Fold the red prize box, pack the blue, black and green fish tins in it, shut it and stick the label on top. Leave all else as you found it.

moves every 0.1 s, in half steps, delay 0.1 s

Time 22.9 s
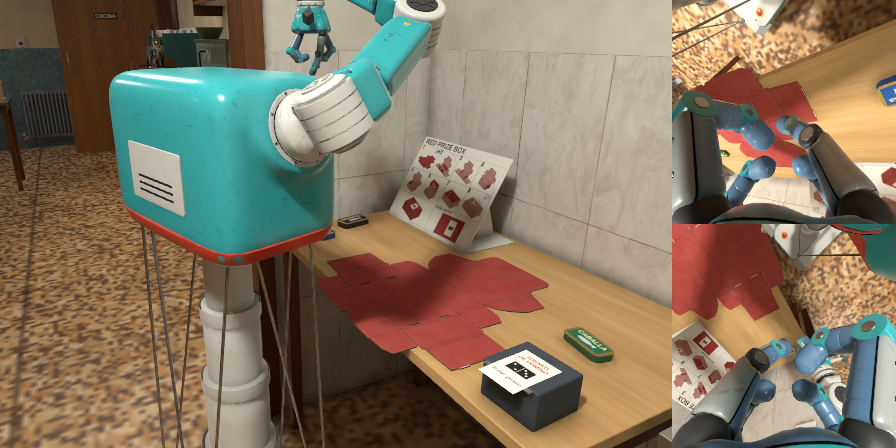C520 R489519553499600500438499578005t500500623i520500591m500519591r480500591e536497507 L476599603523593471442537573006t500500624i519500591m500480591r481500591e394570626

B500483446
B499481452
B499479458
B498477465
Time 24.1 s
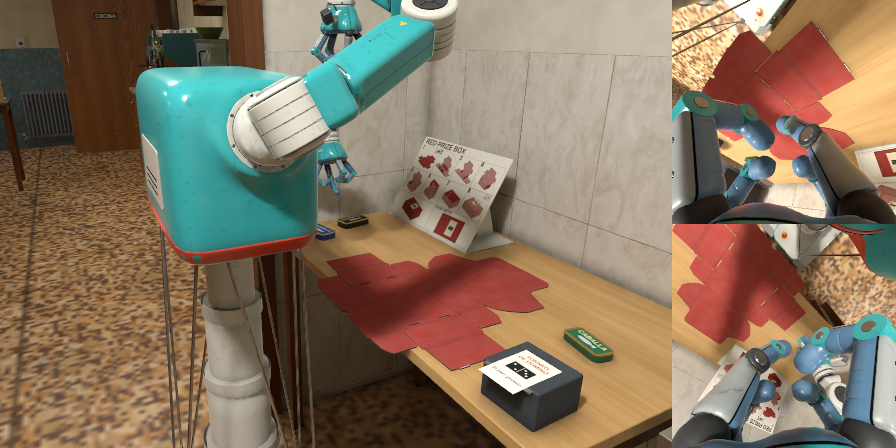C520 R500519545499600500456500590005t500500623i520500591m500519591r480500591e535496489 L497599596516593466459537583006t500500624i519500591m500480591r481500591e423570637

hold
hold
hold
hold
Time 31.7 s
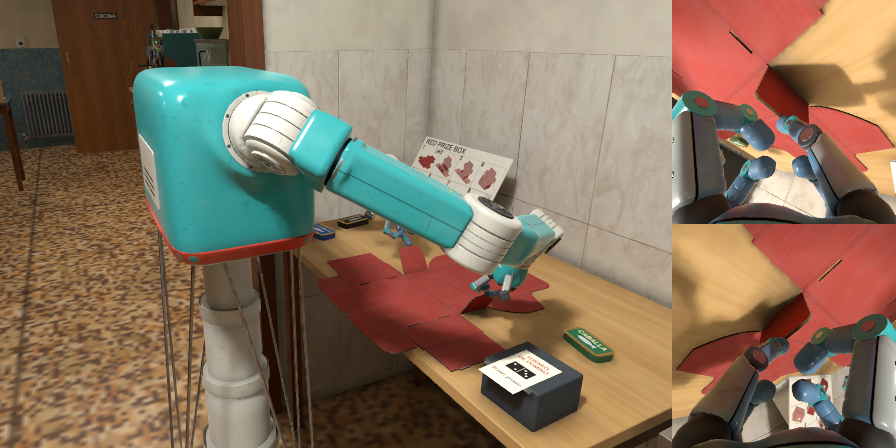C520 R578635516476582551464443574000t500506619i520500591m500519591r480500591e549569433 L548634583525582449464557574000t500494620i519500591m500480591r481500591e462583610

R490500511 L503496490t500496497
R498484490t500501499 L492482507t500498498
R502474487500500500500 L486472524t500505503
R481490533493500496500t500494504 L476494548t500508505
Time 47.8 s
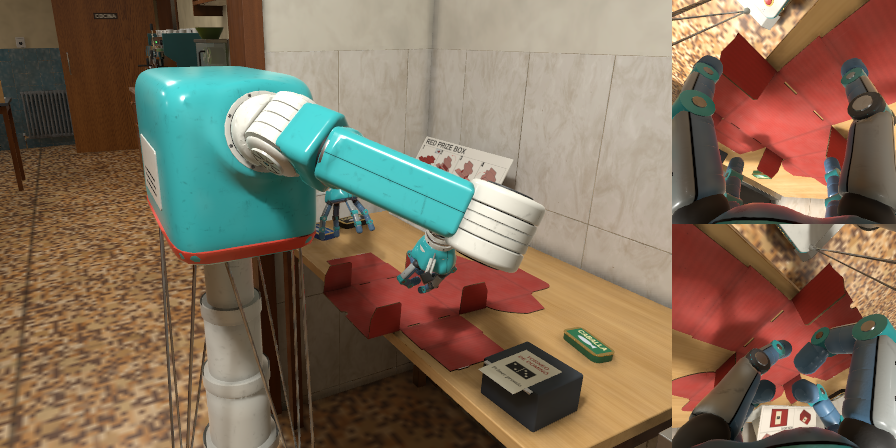C520 R540621490484593534460463584005t500500624i520500591m500519591r480500591e544554402 L504620570516593466460537584126t500572624i572500623m500428623r428500623e433589621

Rt500496501i501500503m500501503r500500503
Rt500479506i508500518m500508518r492500518
Rt500457507i528500531m500529531r472500531
Rt500443502i542500529m500543529r458500529
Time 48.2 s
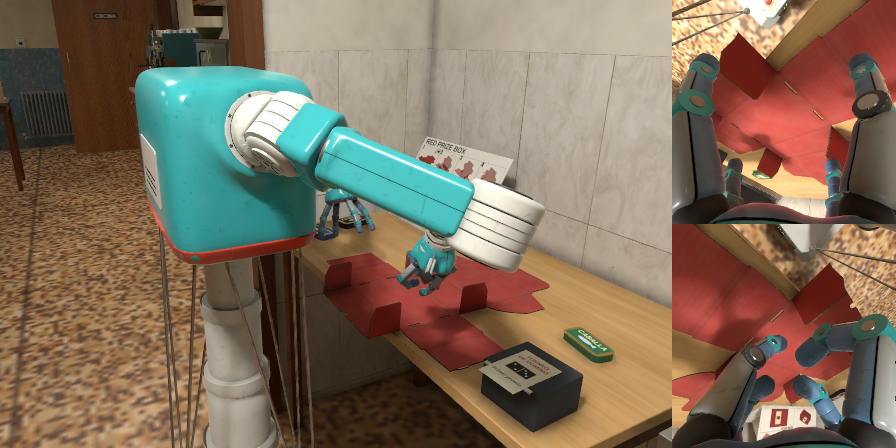C520 R540621490484593534460463584032t500481629i527500608m500527608r473500608e544554402 L504620570516593466460537584126t500573623i572500623m500427623r427500623e433589621

Rt500450495i545500515m500545515r455500515
Rt500466492m500530503
Rt500483494m500515498r485500498
Ri505500499
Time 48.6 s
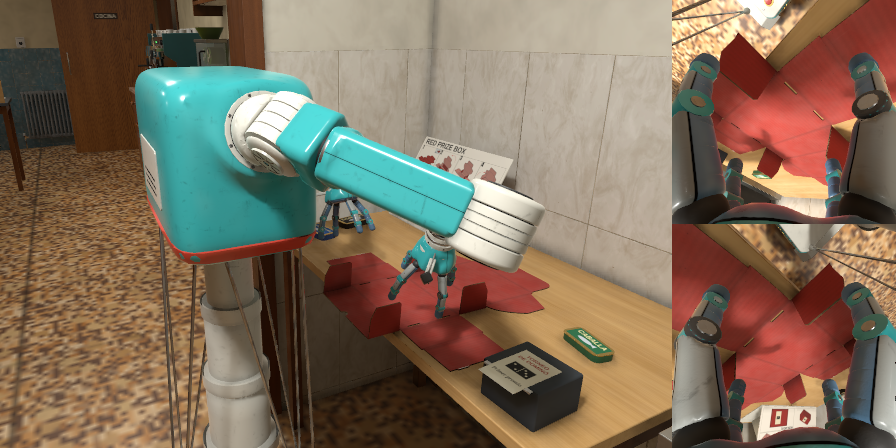C520 R540621490484593534460463584126t500430624i571500624m500571624r429500624e544554402 L504620570516593466460537584126t500573623i572500623m500427623r427500623e433589621

hold
R505498507500496496500t500510500i492500500m500492500r508500500 L498498495504504497500t500491500i491500500m500508500r509500500
R519498520498488490500t500513500i488500500m500488500r512500500 L499500488510514494500t500488500i488500500m500512500r512500500
R529498532496480485500t500512500i489500500m500488500r512500500 L500500482516520490500t500489500i488500500r512500500
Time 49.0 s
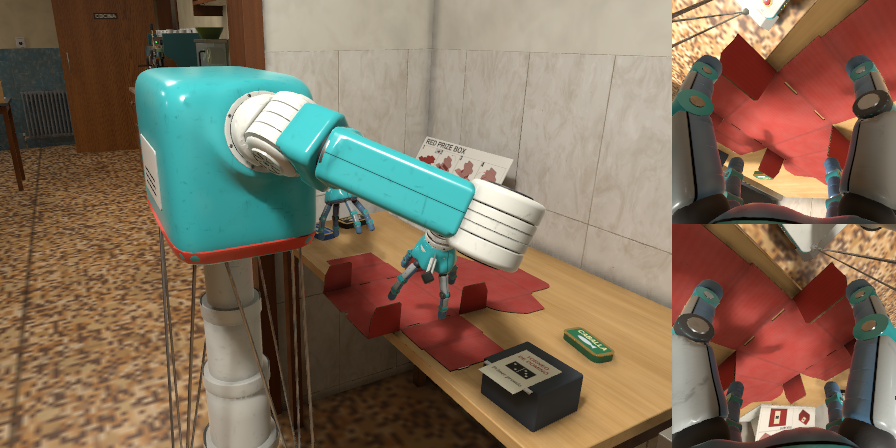C520 R543621493486594532453465581111t500438624i563500624m500563623r437500623e546555404 L504620569517594470467534588113t500563624i563500623m500437624r437500624e434589621

R532500534495478484500t500508499i490500499m500489499r511500499 L498498481516522490500t500491499i489500499m500510499r511500499
R534500535495478484500t500506500i490500500m500489500r511500500 L498498481516522490500t500494500i489500500m500510500r511500500
R532498534495478484500i489500500m500488500r512500500 L498498481518522491500t500495500i488500500m500511500r511500500
R532498534495478484500t500505500i488500500m500487500r513500500 L498500481518522491500t500495500i487500500m500511500r512500500
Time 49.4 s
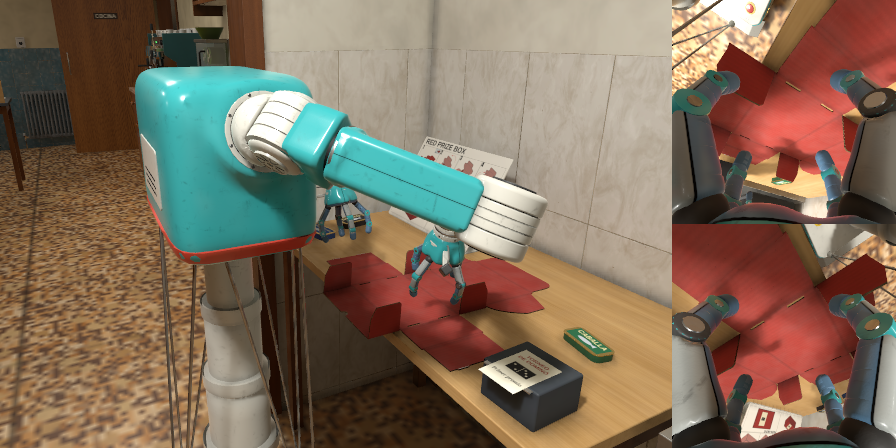C520 R549622499492596527439474574094t500445624i553500623m500552623r448500623e550556414 L504620566519596478482526595096t500556623i552500623m500447624r448500623e438588621

R532498534495478484500t500506500i489500500m500488500r512500500 L498500481517522493500t500493500i488500500m500511500r512500500
R532500534495476484500t500507500i489500500m500489500r510500500 L498498481517522493500t500492500i489500500m500511500r511500500
R531500533494476486500t500508500i495500500m500495500r505500500 L498498481517522493500t500492500i495500500m500506500r505500500
R532498534494478486500t500509500i495500500m500496500r504500500 L498500481519522494500t500491500i496500500m500505500r504500500
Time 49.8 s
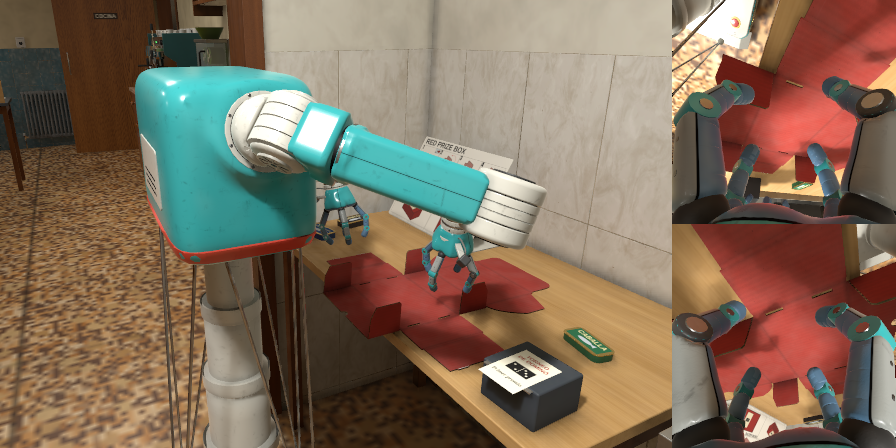C520 R558622507499598521423486562072t500454624i541500623m500540623r460500623e553555424 L504621562522597488502512599074t500546623i540500623m500459624r460500623e443587620

R532498534494478486500t500508500i496500500 L498500481518522495500t500492500m500504500
R533500532493478488500t500502500i492500499m500492499r508500499 L498498481518522495500t500498500i493500499m500507499r508500499
R533498532491478487500t500511498i479500495m500480495r520500495 L498498481518522495500t500489498i480500495m500522495r521500495
R531502533493478488500t500504499i495500499m500496499r504500499 L496500480520522496500t500497499i496500499m500505499r504500499
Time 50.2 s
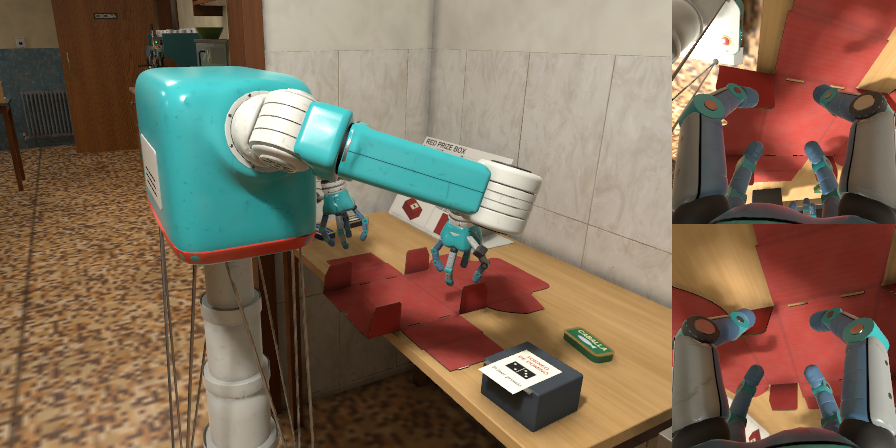C520 R565622514504599516414495550058t500460623i533500622m500532622r468500622e555554434 L504621558524597496517500599060t500540623i532500622m500467623r468500622e450585618

R524508528494480490500t500502500i505500501m500506501r494500501 L498500481519522498500t500498500i505500501m500496501r495500501
R521514521495484491500e502498537 L499506484514520498500t500502501m500489502
R516522517495488493500 L499522488510514498500
R514526516496490494500 L497532492507508499500
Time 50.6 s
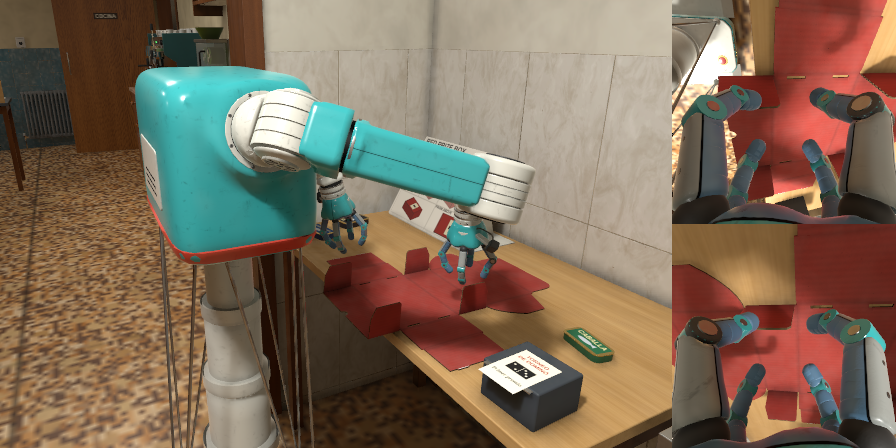C520 R570627519509599512408503538061t500462623i537500623m500537623r463500623e556554442 L504624555526597504531488594061t500538623i537500623m500463623r463500623e454585615

R513528515496492494500m500501500r499500500 L496536494506506501500
R511522510497494496500 L498526495504506500500
R505510504499496497500 L499512497
hold
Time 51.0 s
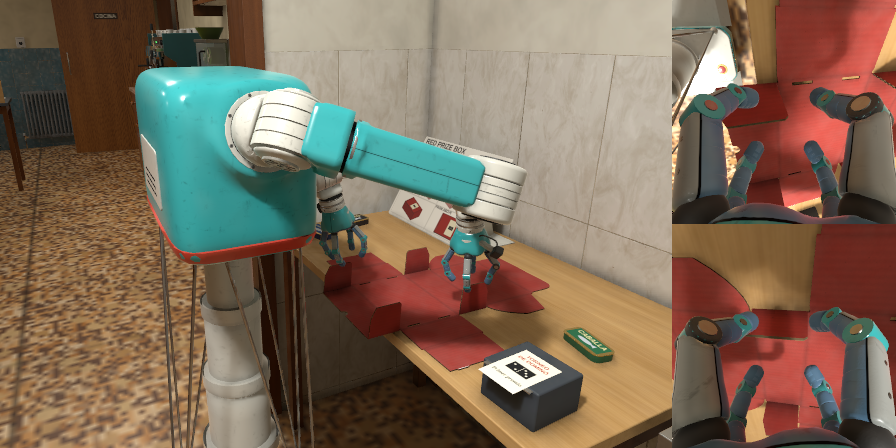C520 R572631521511599511406506534062t500462623i537500623m500538623r462500623e555556447 L504629555526596506534485593062t500538623i537500623m500462623r463500623e454586614

hold
hold
hold
R497506501t500504500i495500500m500496500r504500500 L499506497t500496500i496500500m500504500r504500500
R497514501t500505500m500495500r505500500 L497514496t500495500i495500500m500505500r505500500
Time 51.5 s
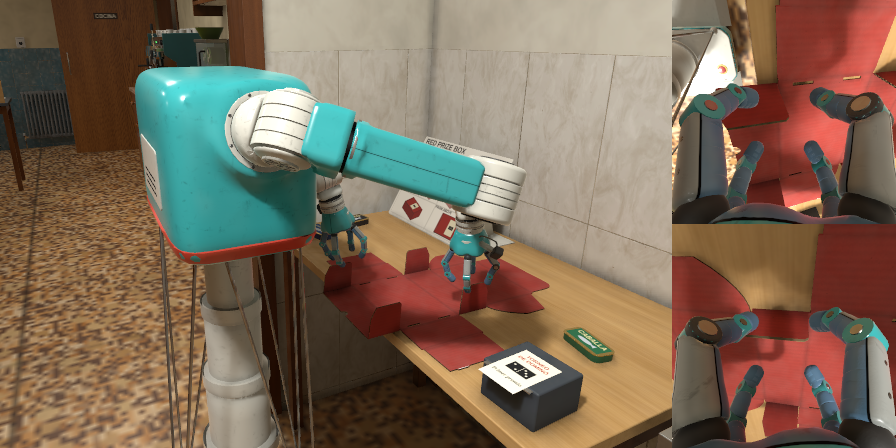C520 R572631521511599511406507534061t500463623i537500623m500537623r463500623e555557447 L504630554526596506533485593061t500537623i537500623m500463623r463500623e454586614

R497520501t500505500i495500500 L495520496t500495500m500505500r505500500
R496518503t500505500i494500500m500495500r505500500 L495520496t500495500i495500500m500505500r505500500
R496518503t500505500i494500500m500495500r505500500 L495520496t500495500i495500500m500505500r505500500
R496518503t500505500i494500500m500495500r505500500 L495516496t500495500i495500500m500505500r505500500
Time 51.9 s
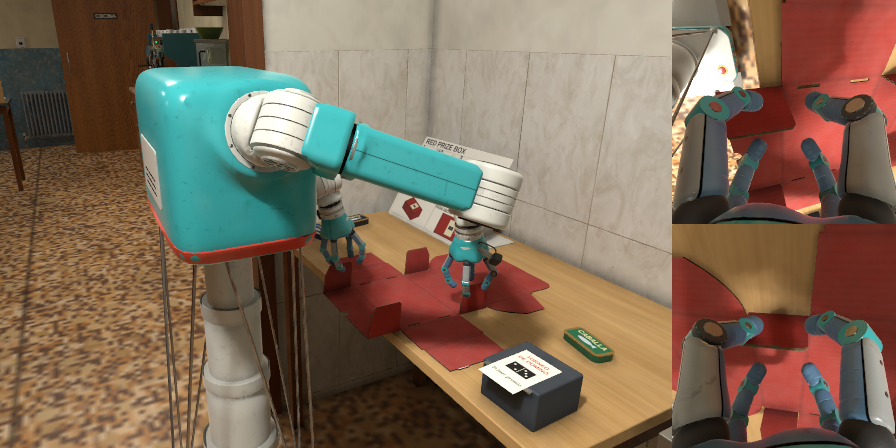C520 R572636521511599511406507534050t500469623i531500623m500532623r468500623e554559448 L503634554526596506533485593050t500531623i532500623m500468623r469500623e453588613

Rt500505500i494500500m500495500r505500500 L497510496t500495500i495500500m500505500r505500500
Rt500505500i494500500m500495500r505500500 Lt500495500i495500500m500505500r505500500
R500496500t500505500i494500500m500495500r505500500 L498498499t500495500i495500500m500505500r505500500
Rt500505500i494500500m500495500r505500500 Lt500495500i495500500m500505500r505500500
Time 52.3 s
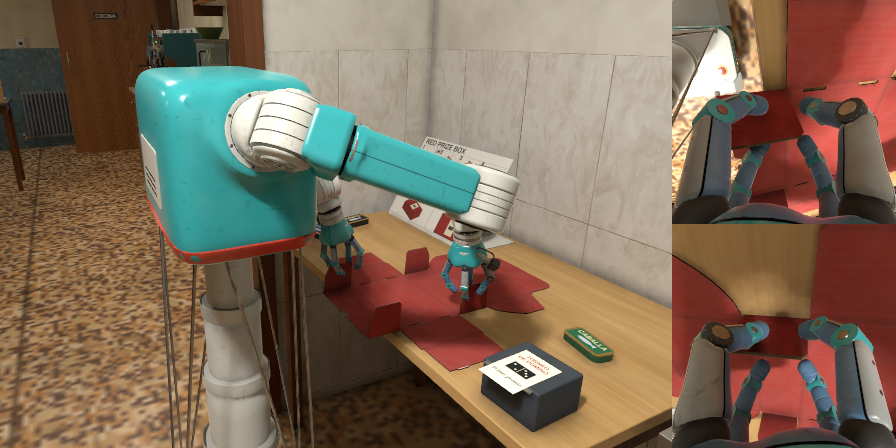C520 R571638521511599511406507534036t500476623i523500623m500526623r474500623e553560448 L503636553526596506534485593037t500525623i525500623m500474623r475500623e452588613

Rt500505500i494500500m500495500r505500500 Lt500495500i495500500m500505500r505500500
Rt500505500i494500500m500495500r505500500 Lt500495500i495500500m500505500r505500500
R498498499t500505500i494500500m500495500r505500500 Lt500495500i495500500m500505500r505500500
Rt500505500i494500499m500495500r505500500 Lt500495500i495500500m500505500r505500500
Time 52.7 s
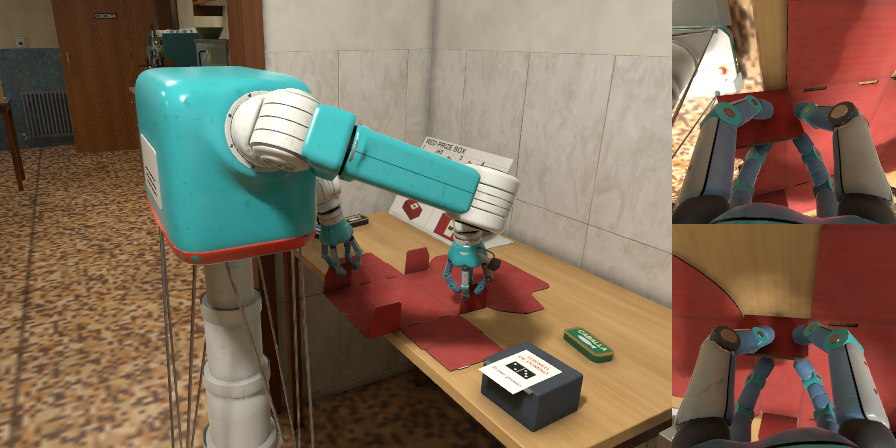C520 R572638522511599511406507534026t500481623i518500624m500521623r479500623e553560448 L503636553526596506534485593027t500519623i520500623m500479623r480500623e452588613

Rt500505500i494500499m500495500r505500500 Lt500495500i495500500m500505500r505500500
Rt500505500i494500500m500495500r505500500 Lt500495500i495500500m500505500r505500500
Rt500505500i495500500m500495500r505500500 Lt500495500i495500500m500505500r506500500
Rt500505500i494500500m500495500r505500500 Lt500495500i495500500m500506500r506500500
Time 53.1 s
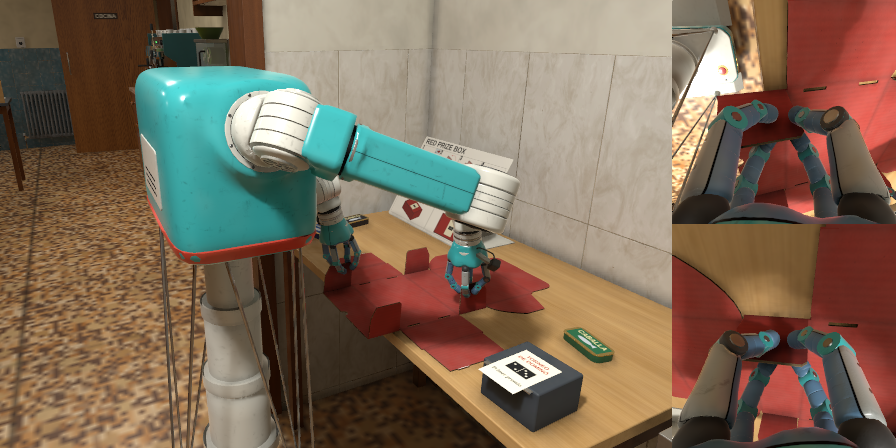C520 R571638522511599511406507534014t500488623i512500624m500515623r485500623e553560448 L503636553526596506534485593014t500513623i514500623m500485623r486500624e452588613

Rt500505500i494500500m500495500r505500500 Lt500495500i495500500m500506500r506500500
Rt500505500i494500500m500494500r506500500 Lt500495500i494500500m500506500r506500500
Rt500505500i499500499m500494500r504500500 Lt500499500i494500500m500506500r502500500
Rt500506496i489500494m500491495r509500495 Lt500500499m500501499r501500499
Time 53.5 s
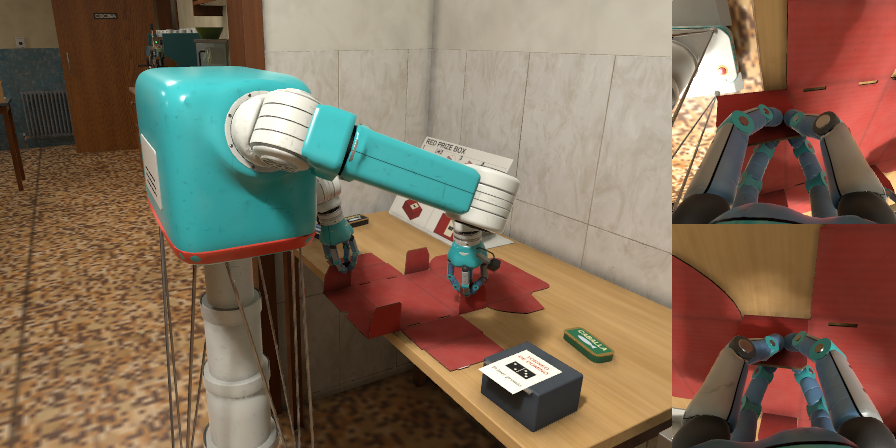C520 R571638522511599511406507534006t500492624i508500625m500511624r488500624e553560448 L503636553526596506534485593006t500509624i510500624m500490624r489500625e452588613

Rt500517488i473500480m500476482r525500482 Lt500487492i484500489m500517489r519500488
Rt500526478i462500465m500465467r535500467 Lt500476484i470500475m500531475r533500474
Rt500527476i461500460m500464465r536500465 Lt500471476i463500461m500538462r540500461
Rt500526478m500466467r535500467 Lt500473478i463500463m500537464r538500463
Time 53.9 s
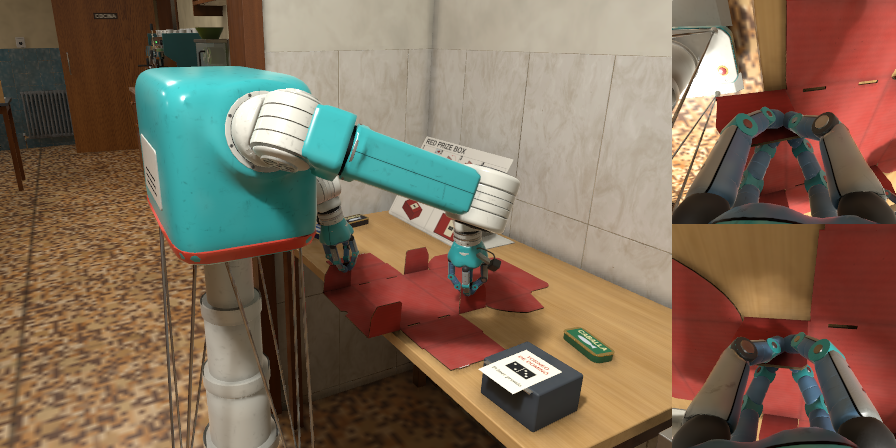C520 R572638521511599511406507534000t500494622i507500623m500508622r492500622e553560448 L503636554525597506534485593000t500506622i508500623m500492623r492500623e452588613

Ri462500461 Lr537500464
Lm500536465
L503496499
R492496498 L507498504499498502500
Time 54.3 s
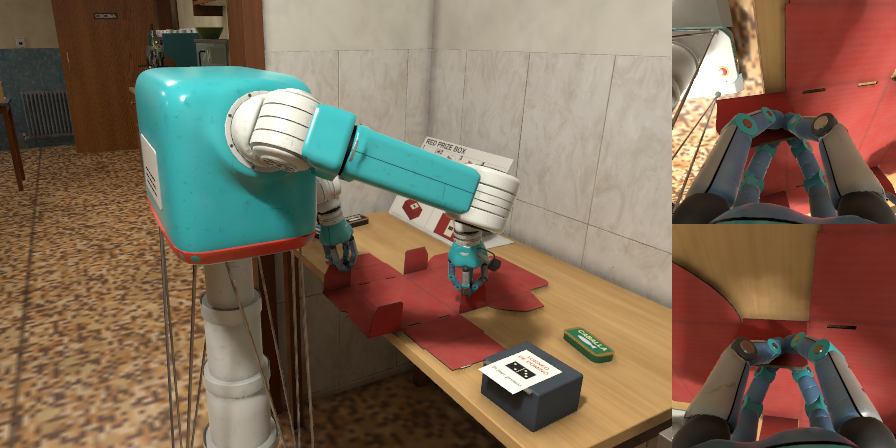C520 R572638521511599510406507534000t500494622i507500623m500508622r492500622e553560449 L503636554525597506533485593000t500506622i508500623m500493622r493500623e452588613

R485498495503498499500 L516500508496496503500
R481498493504498497500 L522500511496498505500e503500499
R480496495504498497500 L525502512496500505500
R476496495504500497500 L528506511496500505500
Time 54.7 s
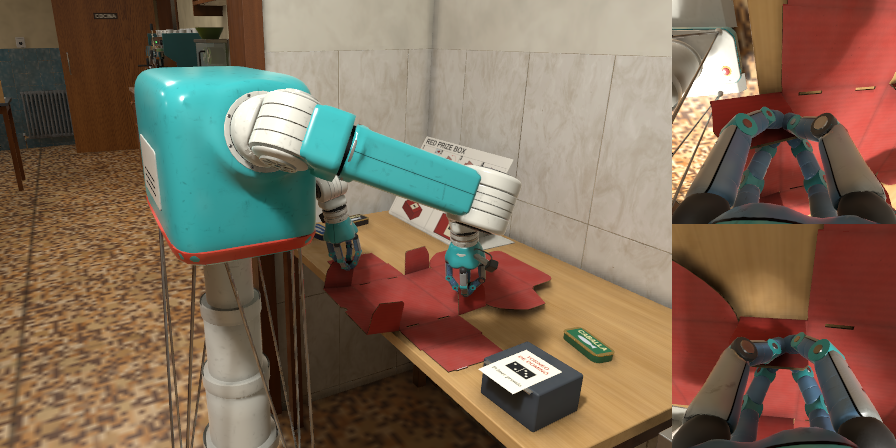C520 R569637519514598512406510533000t500494622i507500623m500508622r492500622e554560446 L506636556520598504534489594000t500506622i508500623m500493622r492500623e453588613

R471496495504500497500 L531508513496498505500
R468498493504498497500 L533512514496498505500
R467502495505498498500m501465466r534500468 L535518515496496503500
R464504496505498498500 L533522514496496505500
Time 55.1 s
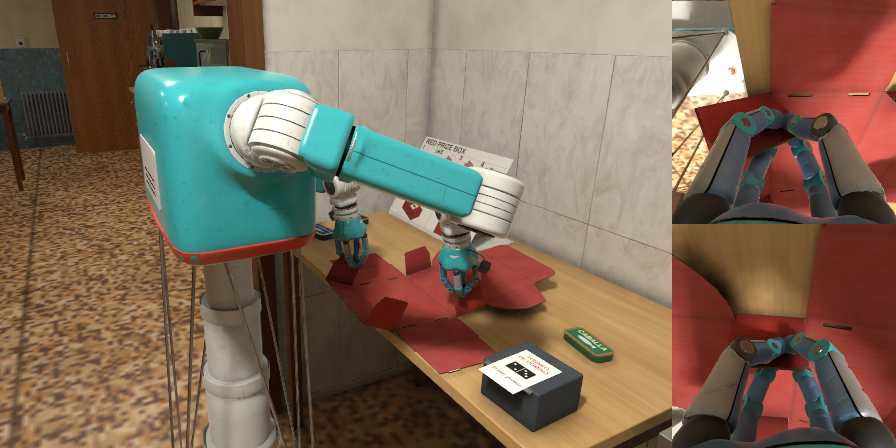C520 R566637517520597513407515534001t500494622i507500623m500509623r492500622e554561443 L511637558514599502534493594000t500506622i509500623m500494622r492500623e456586612

R461508494507498499500 L530528512496498505500
R458514495507496499500 L526532511494498504500
R456520494506496501500m500464465r535500466 L521536508496496505500
R453528492504496502500 L517538506495496506500
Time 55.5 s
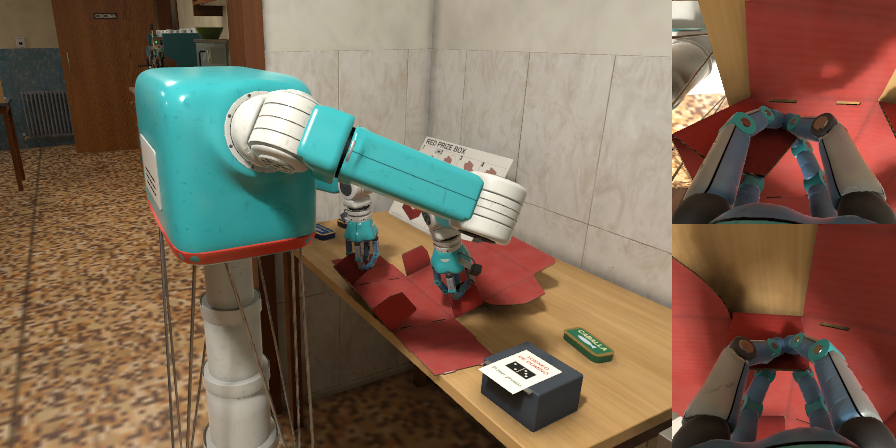C520 R563637516526595515408519535002t500494622i506500623m500509623r492500622e553562439 L516640560509600499534497594000t500506622i509500623m500494622r492500623e459585611

R452536490504496502500 L513540504495498506500t500474478r538500462
R454544489505496503500 L508538502496498505500
R456550490505496504500 L504534500496498503500
R461558490502494505500 L501530498497498501500
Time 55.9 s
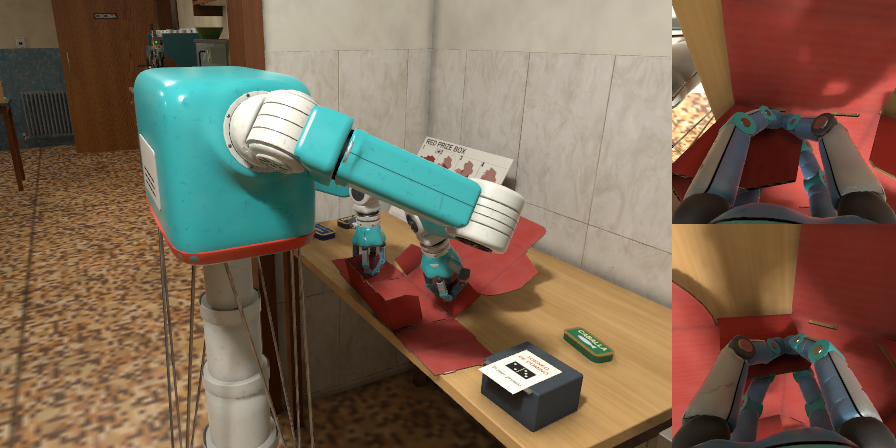C520 R558639514532593518410524536002t500494621i506500623m500510623r492500622e552565437 L519644562504600497534502594000t500506622i509500623m500494622r492500623e461585609

R466562492502494505500 L499526497497498501500
R476562495502496505500 L497522496
R488552497503496504500
R494532499
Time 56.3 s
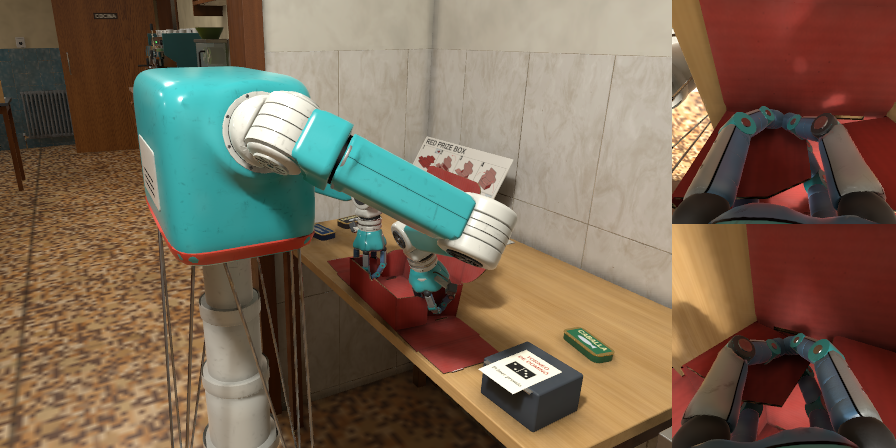C520 R553646513533592520410525536002t500494621i505500622m500510623r492500621e549570436 L519647561503600496534503594000t500506622i509500623m500493622r493500623e461586608

R496520498
hold
hold
R496510498511502478500
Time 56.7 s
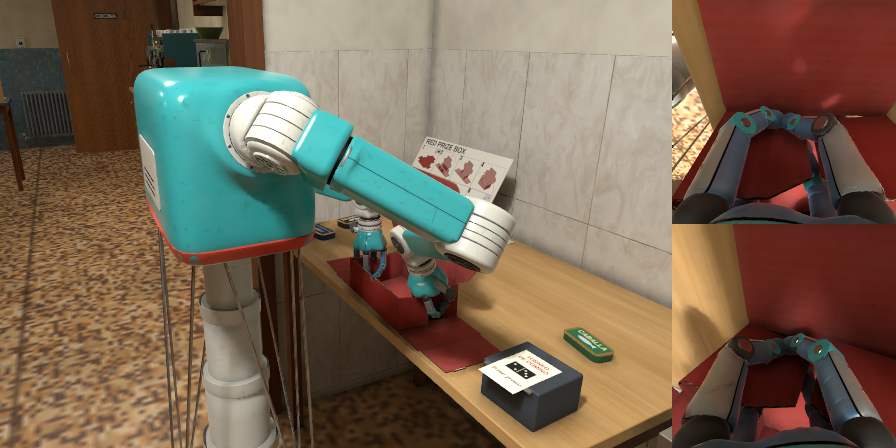C520 R553647513534592521410525535002t500494621i505500622m500510623r492500621e549571435 L519647561503600496534503594000t500506622i509500623m500493622r493500623e461586608

R495508497522504455500
R495508497525504454500
R496510498520502463500e473538491
R496510498511500478500e484522497
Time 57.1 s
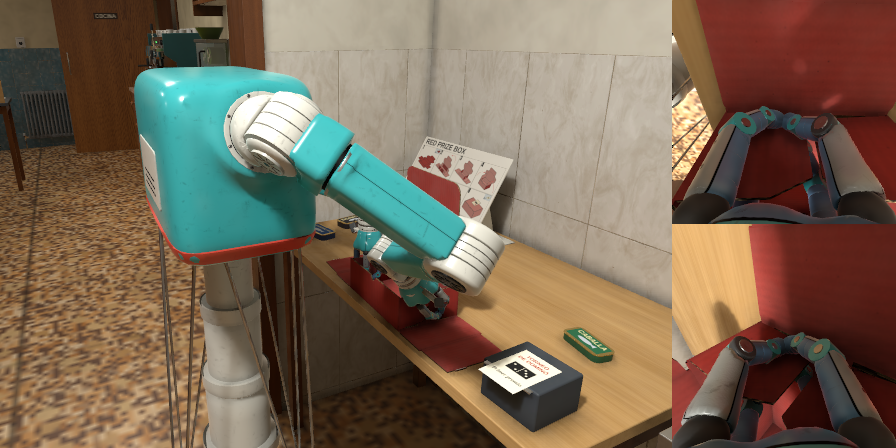C520 R553646513559574531421545542001t500495621i506500623m500509623r492500622e544578433 L519647561503600496533503594000t500506622i509500623m500493622r493500623e461586608

R495516497505498489500
hold
hold
L500502500500502500500t500479484i470500475m500529476r531500474
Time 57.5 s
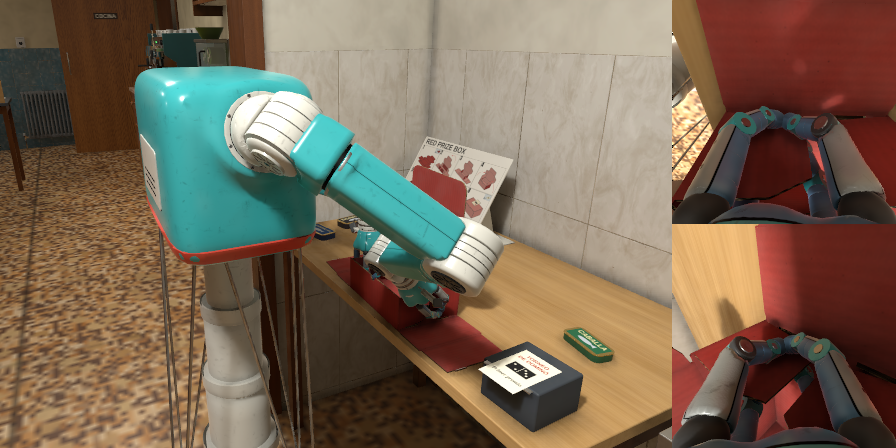C520 R553646513559574531421545542001t500495621i506500623m500509623r492500622e544578433 L519647561503600496534503594000t500506622i509500623m500493622r493500623e461586608

L498498499500504500500t500492495i488500493m500511493r512500493
L498496499t500501500i501500500m500499500r499500500
L500490500t500502500i502500500m500498500r498500500
L504466500t500503500i504500500m500497500r497500500
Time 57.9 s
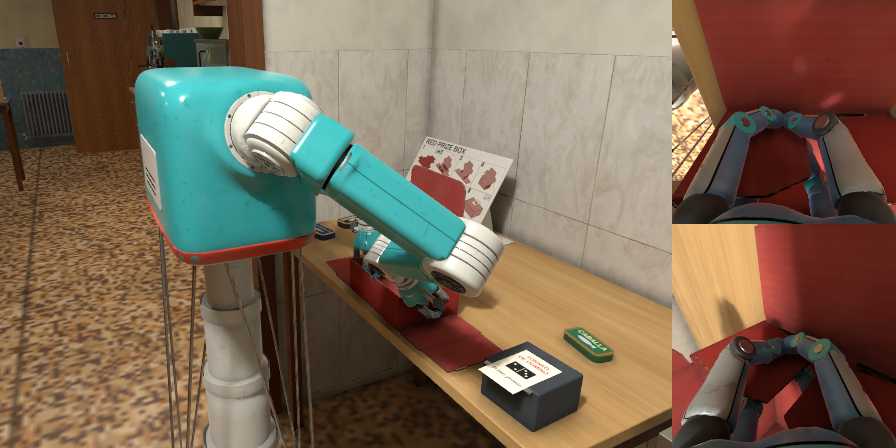C520 R553646513559574532421545542001t500495621i506500623m500509623r492500622e544578433 L519646561502600495535504594004t500509623i510500623m500491622r490500624e461585609

L511436501t500503499i504500499m500497499r497500499
L512408503t500513500i513500500m500487500r487500499
L506398510t500524499i521500500m500479501r478500499
L505412518t500527501i526500501m500473502r473500500
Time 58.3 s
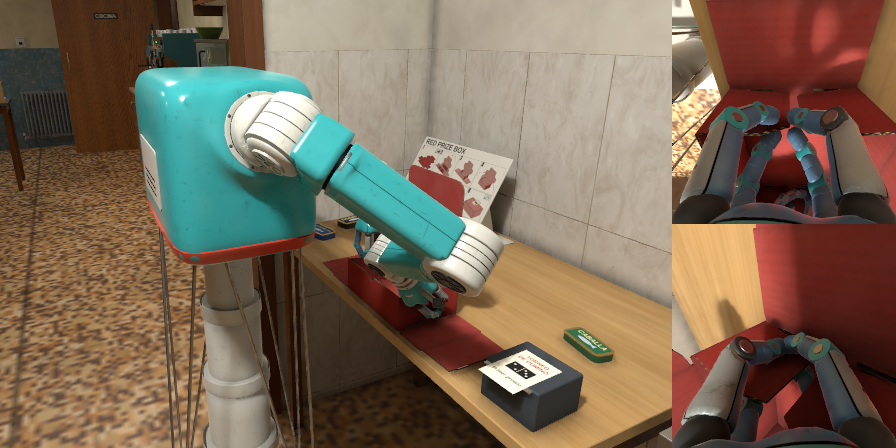C520 R553646513559574532421544542000t500495621i506500623m500509623r492500622e544578433 L521629562503600495535503594027t500521623i521500623m500481622r480500623e465579612

L502442528t500526500i528500500m500471501r472500500
L491470551497500501500t500519500i521500500m500477500r478500500
L478486581496500498500
R499516493509502491500 L460492603495500497500
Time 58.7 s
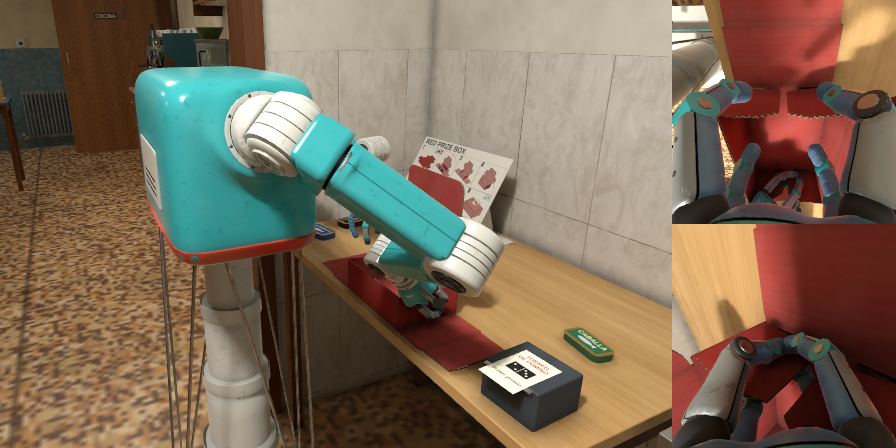C520 R553646513558574532421544542000t500495621i506500623m500509622r492500622e544578433 L518621576504600493535505594083t500549623i548500623m500452623r452500623e460574621

R499516493512502493500 L447494617493500496500
R500516491517502493500 L441496625489500495500r499500500
R499514488522502495500 L440502627484502492500
R502516487527502500500 L445520622481502493500
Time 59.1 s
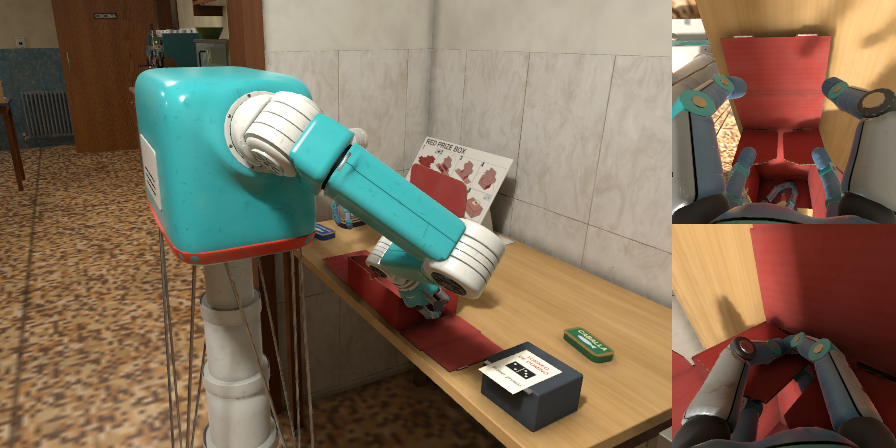C520 R553646513556573539419537546000t500495621i506500623m500509622r492500622e544578429 L506621602508598484536512593086t500550623i549500623m500450623r450500623e437569635

R502516487530502502500 L452542606479500492500
R502516487535502502500 L471558564478500489500
R501516489535502502500 L491564518478500489500
R501516489529502501500 L510556480480500490500
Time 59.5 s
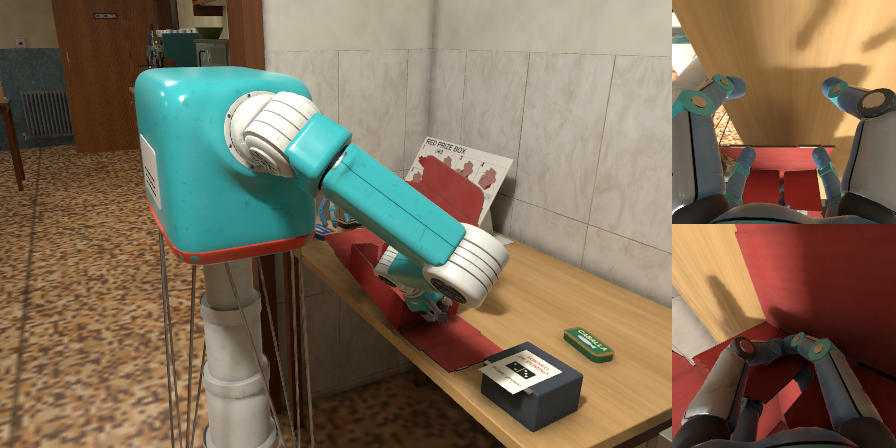C520 R554646511549570552417520551000t500495621i506500623m500509622r492500622e542577420 L501633613514594468537525590086t500550623i549500623m500450623r450500623e422570637

R499516493523504498500 L519544462484498492500
R496516498515504492500 L524522452484500492500
R496514500506504487500 L524504447486500493500
R493514505489502481500 L522480451500500500500
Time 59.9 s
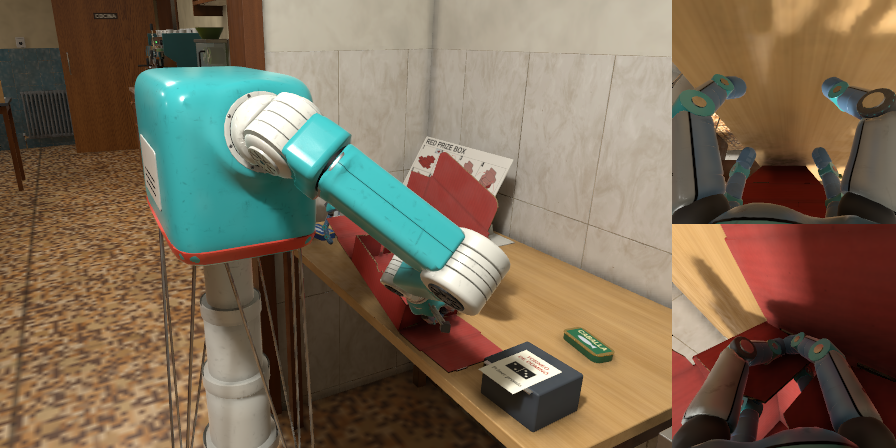C520 R554646511549569554416518552000t500495621i506500623m500508622r492500622e541577418 L506637602519589459538532587086t500550623i549500623m500450623r450500623e424577633

R491514509478504476500 L519466456513500506500
R492514507486504480500 L513474473
L504490491504500502500
hold
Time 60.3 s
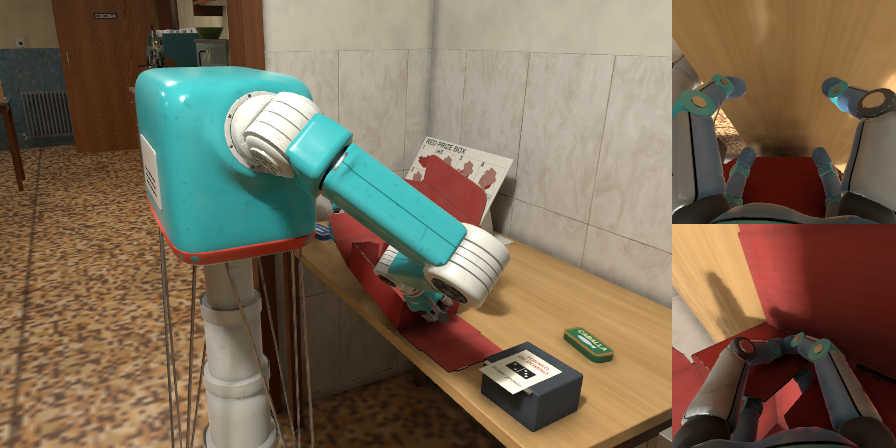C520 R554646512552572546417528549000t500495621i506500623m500508622r492500622e543577423 L508633598516592464537528588086t500550623i549500623m500450623r451500623e429576633

R496516498503504488500
hold
hold
R495516502491504482500 L512500470505500503500t500495500i496500500m500504500r504500500
R491516505478502476500e492524547 L527502440513500506500i495500500m500505500r505500500e550520475
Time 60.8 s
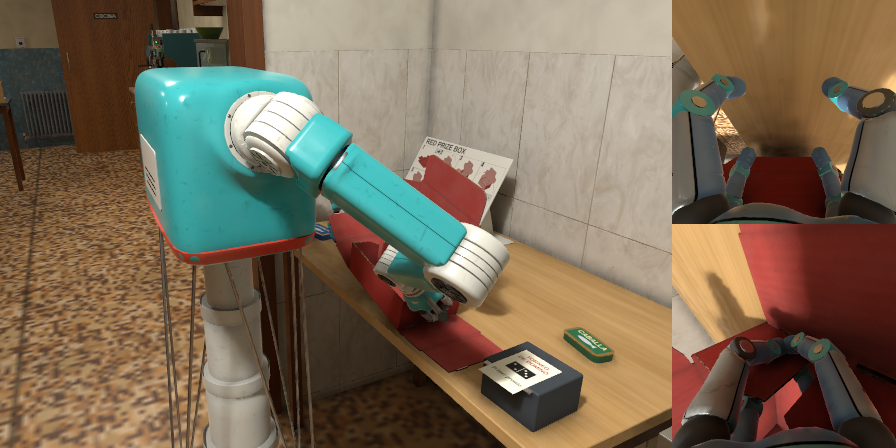C520 R553646512554573542418534547000t500495621i506500623m500508622r492500622e543577425 L510633594515593467537526589082t500547623i548500623m500452623r452500623e431577632

R493518505477502475500 L536498422523500511500t500495500i495500500m500505500r505500500e578520465
R494518504484502479500 L537490420533500514500t500495500i495500500m500505500r505500500
R496518500489502481500 L534480421537500516500t500495500i495500500m500505500r505500500
R497518496495502484500 L532472431533500514500t500495500i495500500m500505500r505500500
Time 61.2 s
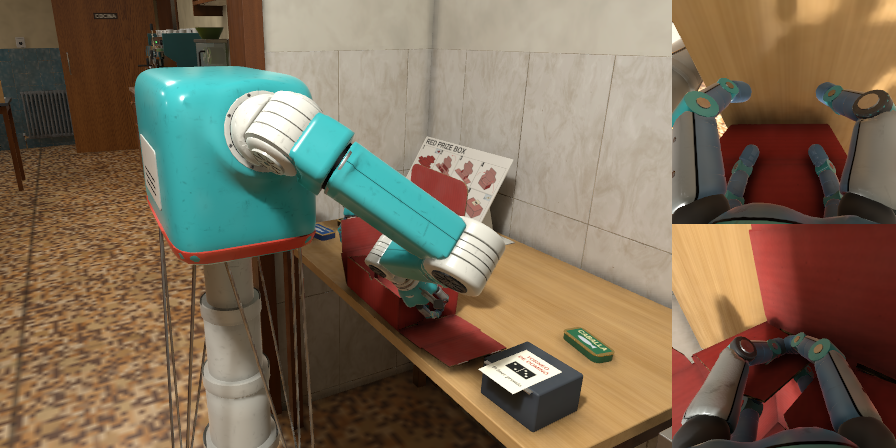C520 R553646513558574532420545541000t500495621i506500623m500508622r492500622e544578433 L517632580507599486535511593072t500542623i543500623m500457623r458500623e450579623

L525462445529500514500t500496500i495500500m500505500r505500500
L518452458523500511500t500495500i495500500m500505500r505500500
R499516493507502490500 L518462458509502504500t500496500i495500500m500505500r505500500
R498516495509502491500 L519480456493502496500t500496500i495500500m500505500r505500500
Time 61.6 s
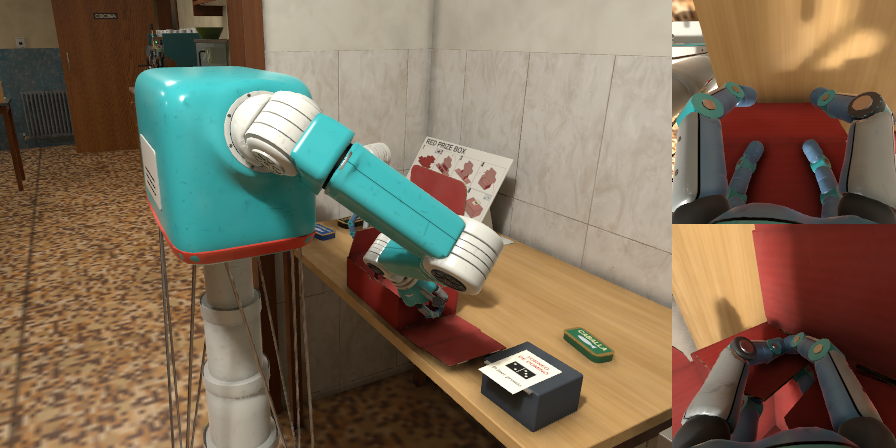C520 R553646513559575532421545541000t500495621i506500623m500508622r492500622e544578433 L521624570500600502535498594059t500537623i538500623m500464623r466500623e465575615

R498516495 L517502457476500490500t500496500i495500500m500504500r505500500
L514520462463500484500t500496501i495500500m500503501r504500501
L508532479469500487500t500496500i495500500m500503501r503500501
L504540493482500491500t500495500i495500500m500503501r503500501
